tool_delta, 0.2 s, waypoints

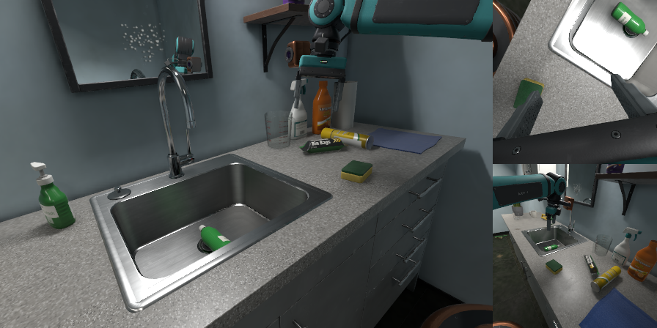R 179 118 671, -15 98 -15, -98 -13 13, 92. Camera 523, -3 38 93, 100 7 0

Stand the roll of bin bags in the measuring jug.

R443475512494503527500
